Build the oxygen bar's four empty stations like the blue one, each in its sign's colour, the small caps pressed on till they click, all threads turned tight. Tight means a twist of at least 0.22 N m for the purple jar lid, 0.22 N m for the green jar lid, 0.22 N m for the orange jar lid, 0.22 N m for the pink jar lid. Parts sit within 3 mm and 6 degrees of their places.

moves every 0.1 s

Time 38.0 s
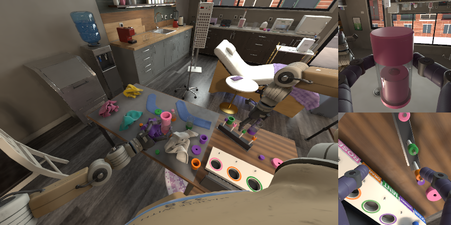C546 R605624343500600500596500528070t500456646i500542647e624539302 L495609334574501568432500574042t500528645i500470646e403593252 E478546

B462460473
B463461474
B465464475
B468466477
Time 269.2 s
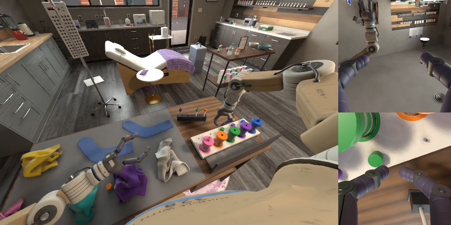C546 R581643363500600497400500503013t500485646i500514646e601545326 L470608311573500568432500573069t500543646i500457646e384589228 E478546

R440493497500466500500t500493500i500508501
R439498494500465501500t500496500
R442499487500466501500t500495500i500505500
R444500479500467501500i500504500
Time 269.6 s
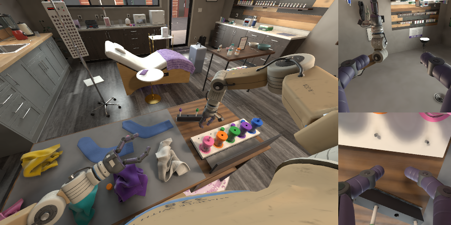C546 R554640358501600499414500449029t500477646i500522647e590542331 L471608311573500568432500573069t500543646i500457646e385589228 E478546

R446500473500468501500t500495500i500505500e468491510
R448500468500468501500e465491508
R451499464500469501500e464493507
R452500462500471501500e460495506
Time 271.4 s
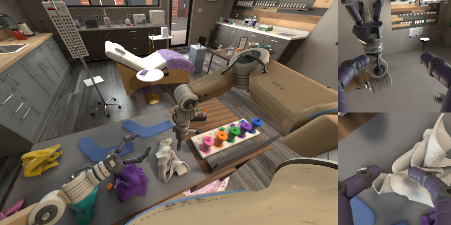C546 R515639327500600500480500402037t500473646i500526647e562540335 L471608311573500568432500573069t500543646i500457646e385589228 E478546

R502503504
hold
hold
hold
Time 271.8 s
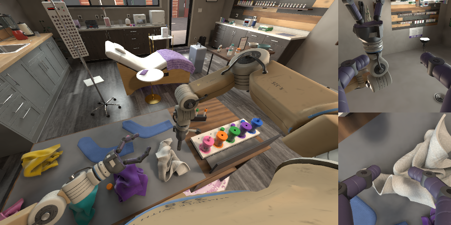C546 R515639328500600500480500402037t500473646i500526647e562540335 L471608311573500568432500573069t500543646i500457646e385589228 E478546

B500503505
B499511516
B497522531
B495532546
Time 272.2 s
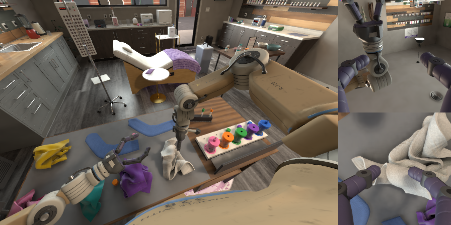C546 R514639327500600499480499402037t500473646i500526647e563540334 L470608310573500568432500573069t500543646i500457646e385589229 E478546

B494540557
B492546567
B491550572
B490553575
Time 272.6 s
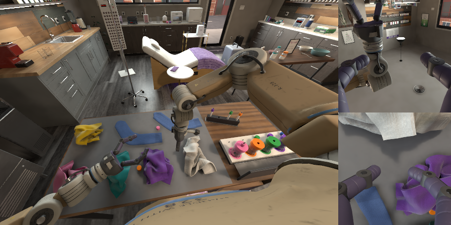C546 R511640324500600499480499402037t500473646i500526647e561539329 L468609308573501568432500573069t500543646i500457646e382588225 E478546

B490553575
B491550571
B492544562
R504500501500500501500 B494537552
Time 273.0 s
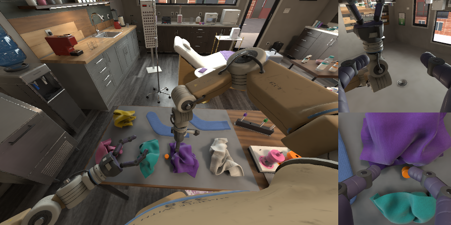C546 R512639324501600499481500402037t500473646i500526647e561539331 L468609307573500568432500573069t500543646i500457646e383588225 E478546

B495528540
B497517525
hold
hold
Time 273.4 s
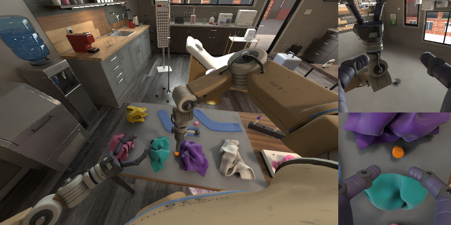C546 R512639325500600499481500402037t500473646i500526647e558539331 L469608308573500568432500573069t500543646i500457646e382588222 E478546

hold
hold
hold
hold
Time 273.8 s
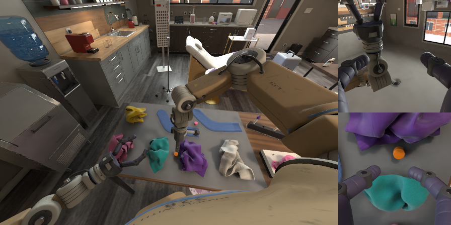C546 R511639324500600499481499402037t500473646i500526647e556539330 L468608307573500568432500573069t500543646i500457646e380588221 E478546

hold
hold
R499508497
R497517495
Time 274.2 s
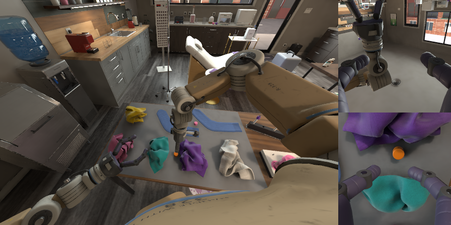C546 R511642323500600499481499402037t500473646i500526647e555540330 L468608307573500568432500573069t500543646i500457646e380588221 E478546

R497520493
R497517494501500500500
R498510496
hold
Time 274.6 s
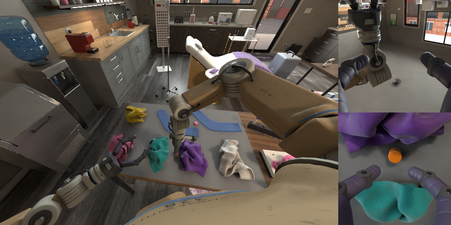C546 R510648322500600500481500402037t500473646i500526647e552546330 L468608307573500568432500573069t500543646i500457646e380588221 E478546

R501499499
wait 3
R501498498
R501497497
R501496496
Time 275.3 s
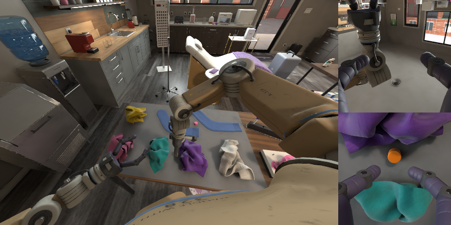C546 R510648322500600500481500402037t500473646i500526647e552546330 L468608307573500568432500573069t500543646i500457646e380588221 E478546

hold
hold
R500501499
R500509500
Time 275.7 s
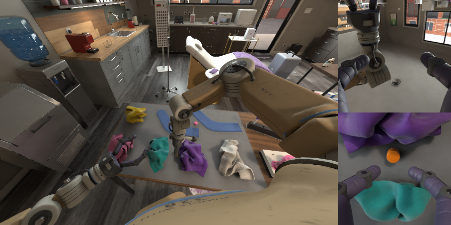C546 R510647321500600500481500402037t500473646i500526647e552546330 L468608307573500568432500573069t500543646i500457646e380588221 E478546

R500518500
R501527500
R501532501
R501528501
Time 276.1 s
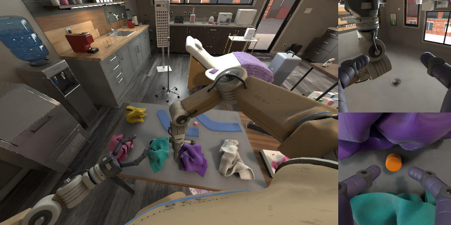C546 R509656321500600500481500402037t500473646i500526647e551554328 L468608307573500568432500573069t500543646i500457646e380588221 E478546

R500520499t500505500i500495500
R501511499
Rt500505500i500495500
R501499499t500505500i500495500
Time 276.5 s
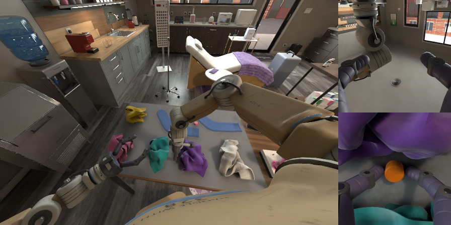C546 R509664322500600500481500402028t500477646i500522647e550558327 L468608307573500568432500573069t500543646i500457646e380588221 E478546

Rt500505500i500495500
Rt500505500i500495500
Rt500502499i500495498
Rt500508497i500487495
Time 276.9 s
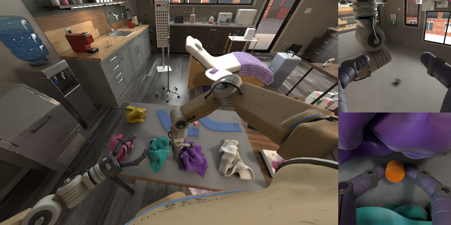C546 R509664322500600500481500402023t500481646i500520647e550558327 L468608307573500568432500573069t500543646i500457646e380588221 E478546

Rt500513494i500479491
Rt500515494i500479491
Rt500515494i500479491
hold
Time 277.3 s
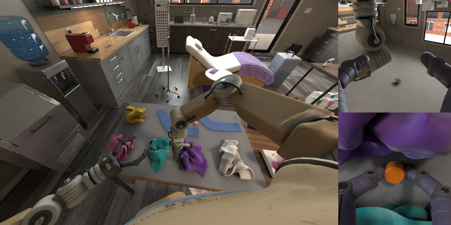C546 R509664322500600500481500402019t500482645i500517646e550558327 L468608307573500568432500573069t500543646i500457646e380588221 E478546

hold
R504489500500501500500
R510479501500502500500e508484505
R525474503500506500500
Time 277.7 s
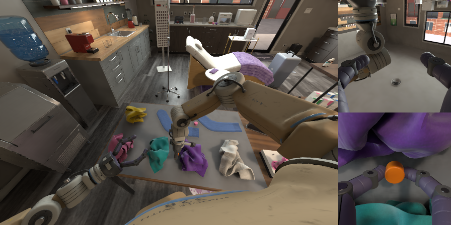C546 R510661322500600500480500402019t500482645i500517646e552555328 L468608307573500568432500573069t500543646i500457646e380588221 E478546

R542475504500510500500
R555478505500513500500
R560482506500514500500
R560485507499514500500
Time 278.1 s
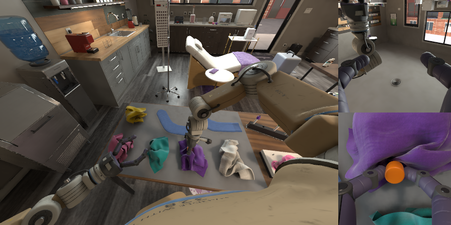C546 R528652324500600501465500406019t500482645i500517646e574547330 L468609307573500568432500573069t500543646i500457646e380588221 E478546

R560487507499515500500
R561487506500515500500
R562486506501515500500
R563486506500515500500
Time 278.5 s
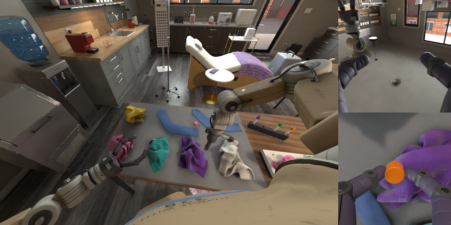C546 R556646328499600501444500417019t500482645i500517646e600543321 L468609307573500568432500573069t500543646i500457646e380588221 E478546

R561486506500515500500e551498462
R560486506500514499500e544502460
R561486506500514499500e538501460
R562486507500515499500
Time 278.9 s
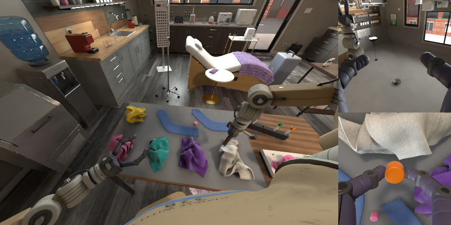C546 R582641331499600500428499431019t500482645i500517646e620543304 L467608308573500568432500573069t500543646i500457646e380588221 E478546

R560487507501515499500
R556487505500514499500
R551488505500513499500
R538490504500509499500
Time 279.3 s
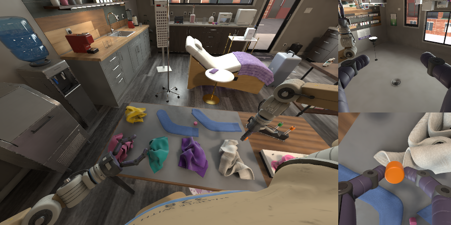C546 R606636334499600501415499447019t500482645i500517646e628543290 L467608308573500568432500573069t500543646i500457646e379588221 E478546

R525493502501506499500
R512496501
hold
R500498499
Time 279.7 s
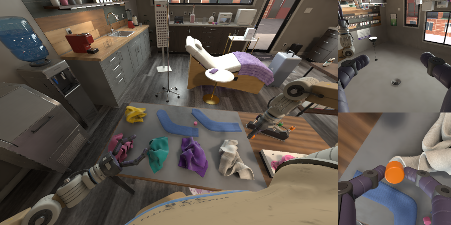C546 R613635335499600501413500451019t500482645i500517646e630543288 L467608308573500568432500573069t500543646i500457646e379588221 E478546

hold
R499498498500501500500 B500499499
B501491490
B504477474
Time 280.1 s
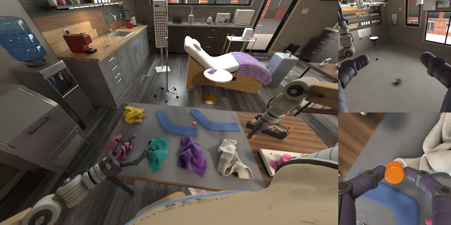C546 R613634335499600501412500452019t500482645i500517646e631543288 L468609308573500568432500573069t500543646i500457646e381588222 E478546

B506461457
B507450445
B507446440
B507448442
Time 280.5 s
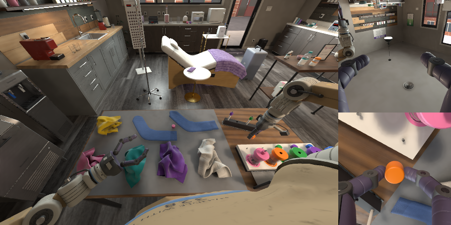C546 R613635334499600501412500452019t500482645i500517646e630543287 L468609308573500568432500573069t500543646i500457646e380588221 E478546

R498497497 B506455451
B504468465
B502485483
hold
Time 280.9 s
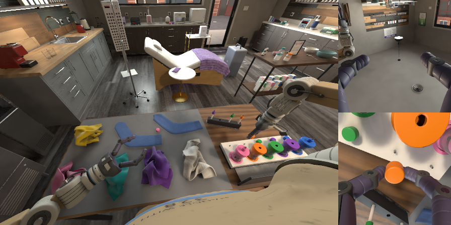C546 R612634335499600502412500452019t500482645i500517646e629543289 L466608308573500568432500573069t500543646i500457646e378588222 E478546

hold
R502501502
hold
hold
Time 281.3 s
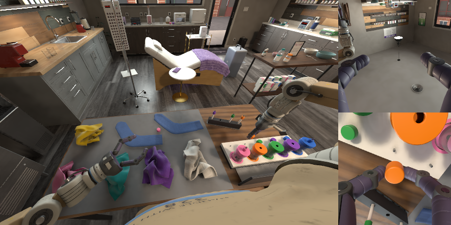C546 R613634335499600501412500452019t500482645i500517646e630543289 L468609308573500568432500573069t500543646i500457646e380588223 E478546

hold
hold
hold
R501511501
R501521502
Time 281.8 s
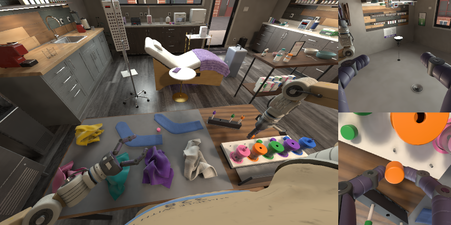C546 R613636335499600501412500452019t500482645i500517646e630543290 L468608308573500568432500573069t500543646i500457646e380588223 E478546

R500524503
R500522502
R500513501
R501504500
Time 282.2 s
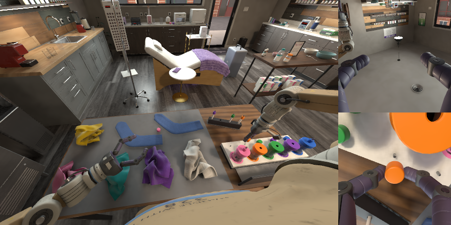C546 R613644336499600501412500452019t500482645i500517646e628544294 L468608308573500568432500573069t500543646i500457646e380588223 E478546

hold
hold
R501500500
hold
R501501501
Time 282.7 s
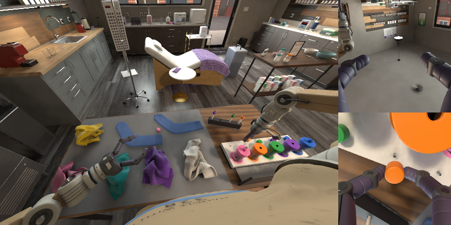C546 R613645336499600501412500452019t500482645i500517646e628544294 L468608308573500568432500573069t500543646i500457646e380588223 E478546

R502501501
hold
hold
R501500500
R501501499
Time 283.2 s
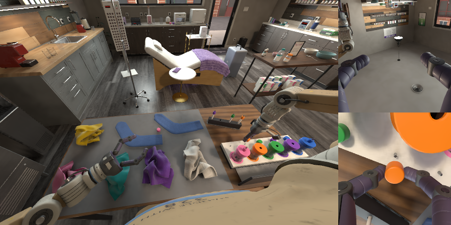C546 R613645337499600501412500452019t500482645i500517646e628544294 L468609308573500568432500573069t500543646i500457646e380588223 E478546

R503507496
R504513493
R504515495
R502514497
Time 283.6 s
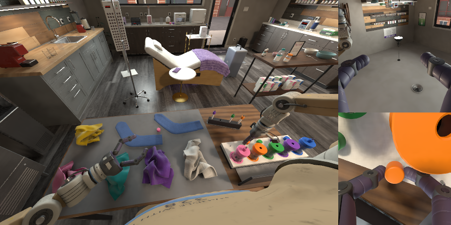C546 R614649335499600501412500452019t500482645i500517646e627545294 L468609308573500568432500573069t500543646i500457646e380588223 E478546

R501513499
R501512500
R501507501
R501503500
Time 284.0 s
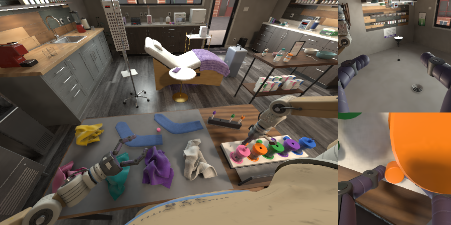C546 R614654335499600501412500452019t500482645i500517646e626546296 L468609308573500568432500573069t500543646i500457646e380588222 E478546

hold
hold
Rt500511496i500484494
Rt500504499i500494499
Rt500499500i500501500
Rt500497500i500503500
Rt500497500i500503500
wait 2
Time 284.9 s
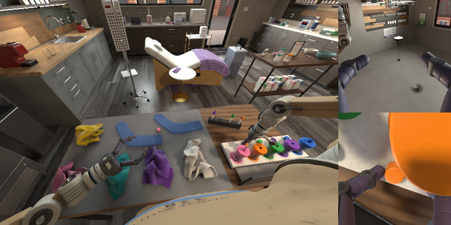C546 R614654335499600501412500452025t500479646i500521646e626546296 L468609308573500568432500573069t500543646i500457646e380588223 E478546

Rt500499500i500502500
R501498500t500498500
R501493500t500499500
R501489500t500499500
R501487501i500501500
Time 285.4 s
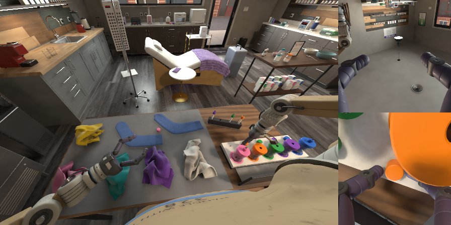C546 R614652334499600501412500452029t500477646i500523646e627546295 L468608308573500568432500573069t500543646i500457646e380588223 E478546

R501488501t500504500i500496500
R501493500
hold
Rt500504500i500496500
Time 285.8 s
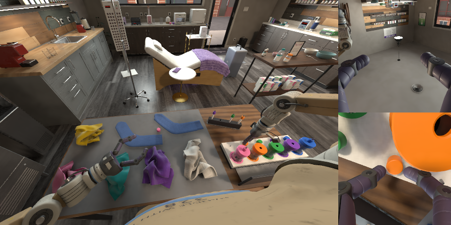C546 R614649335499600502412500452023t500480646i500520646e628545294 L468609308573500568432500573069t500543646i500457646e380588223 E478546

Rt500504500i500496500
Ri500496500
Rt500504500i500496500
Rt500504500i500496500
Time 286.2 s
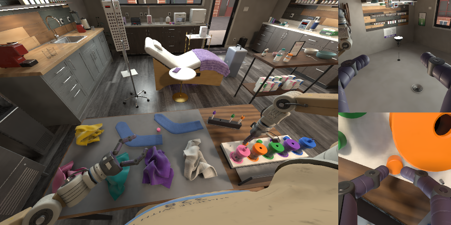C546 R614649335499600501412500452014t500485646i500515646e628545294 L468609308573500568432500573069t500543646i500457646e380588223 E478546

Ri500496500
Rt500504500i500496500
Rt500504500i500496500
Rt500504500i500496500
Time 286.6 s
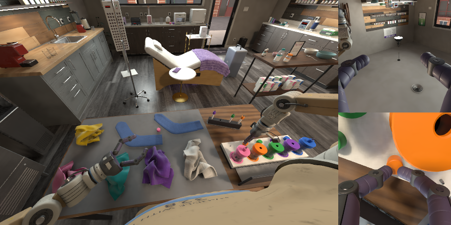C546 R614649335499600501412500452005t500490646i500511646e628545294 L468609308573500568432500573069t500543646i500457646e380588223 E478546

Rt500504500i500496500
Rt500504500i500496500
Ri500496500
R501503500t500502499i500496498
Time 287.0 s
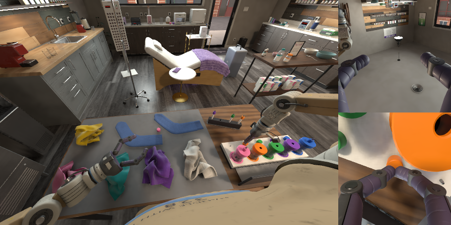C546 R614649335499600501412500452000t500493646i500508647e628545294 L468609308573500568432500573069t500543646i500457646e380588223 E478546

R501507500t500507497i500489495
R501509500t500503499i500494498
R501511500t500508497i500488495
R501514500t500513494i500481491
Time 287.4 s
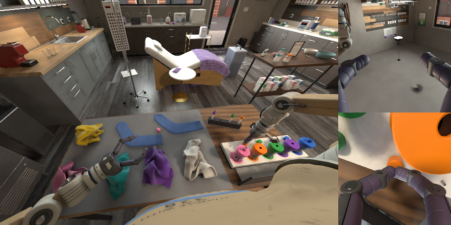C546 R614650335500600502412501452000t500494645i500507646e627545295 L468609308573500568432500573069t500543646i500457646e381588223 E478546

R501517500t500514493i500478489
hold
R502501502500500500500i500479490
hold
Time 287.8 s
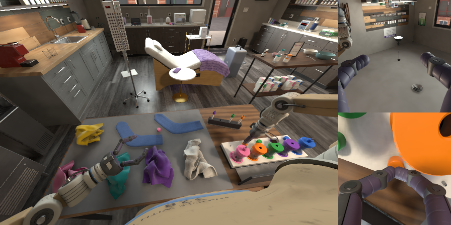C546 R614650336500600502412501452000t500495644i500505645e628545295 L468609309573500568432500573069t500543646i500457646e381588223 E478546

hold
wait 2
R501501499
Ri500480489
R501499499
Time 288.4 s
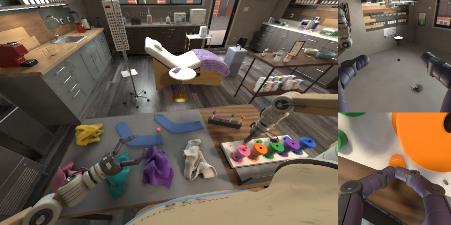C546 R614650336500600502412501452000t500495645i500505645e627545295 L468608308573500568432500573069t500543646i500457646e381588223 E478546

R498490500500498501500t500508496i500486493
R492481502501495500500t500499499i500499498
R474480506503484500500t500490501i500510501
R457487510505473500500t500492501i500508501
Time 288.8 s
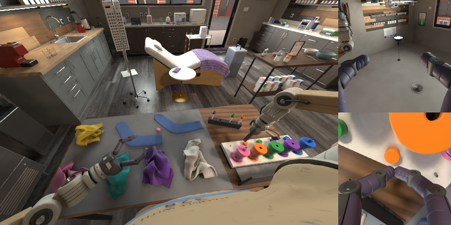C546 R611645336500600503415502448000t500493645i500506645e628544294 L468608308573500568432500573069t500543646i500457646e380588223 E478546

R445494513507466499500t500489501i500512501
R440499514508464498500t500494501i500507501
R438501514509463497500t500493500i500508500
R440502513509463496500t500495500i500506500e471500535
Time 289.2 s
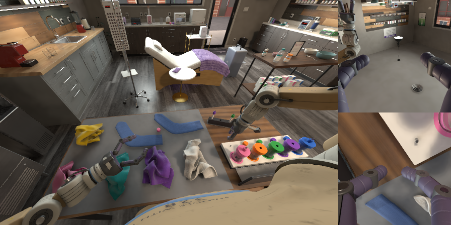C546 R585643342498599515455512411020t500481646i500518646e622545303 L468609308573500568432500573069t500543646i500457646e381588223 E478546

R438503513509462495500t500494500i500506500e463501538
R440503514509464494500t500495500i500506500
R440504513509464493500t500496500i500505500
R438503513509463492500t500497500
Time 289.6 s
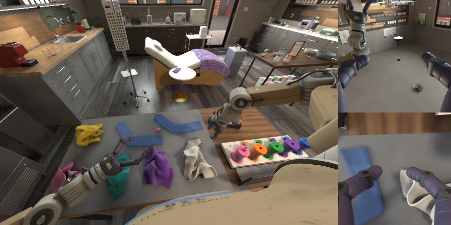C546 R559644348497597526509526404034t500474646i500525646e605547319 L468609308573500568432500573069t500543646i500457646e381588223 E478546

R439503513509464491500
R439503513510465490500
R440502513510465489500e436501520
R439502513510465488500e433500515
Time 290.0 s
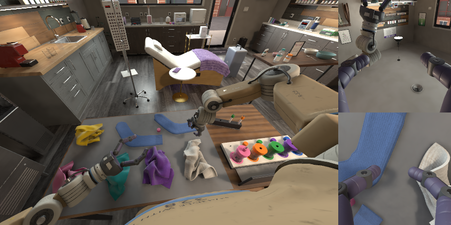C546 R536646353495594535553532422037t500473646i500526646e581549329 L468609308573500568432500573069t500543646i500457646e381588222 E478546

R440502514510466487500
R439503513511466486500
R439503513511467485500
R440503512511468484500
